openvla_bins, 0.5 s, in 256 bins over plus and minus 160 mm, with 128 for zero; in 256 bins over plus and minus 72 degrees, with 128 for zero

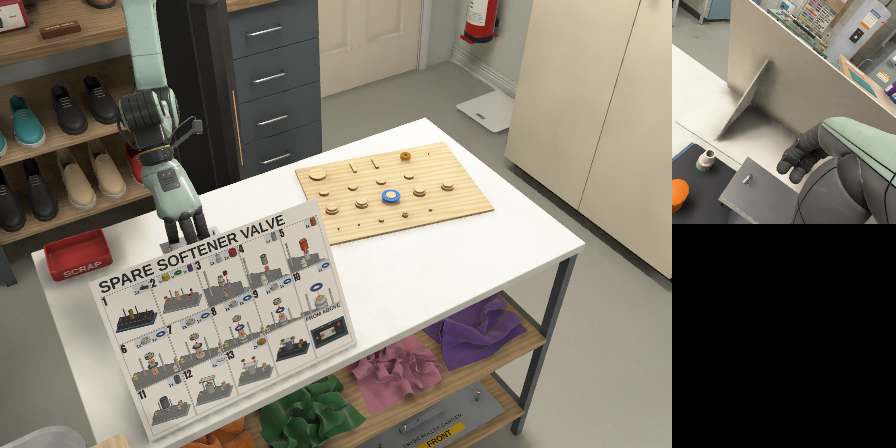R -287 27 1326, 1 75 66, 46 58 -67, 68, tips 19 12 149, 31 100 150, 8 100 150, -13 48 80. Base. Camera 1042, -1 -75 -66

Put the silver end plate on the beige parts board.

128 133 132 128 128 128 88 128 136 128 128 122 128 128 122 128 128 128 127 128 128 128
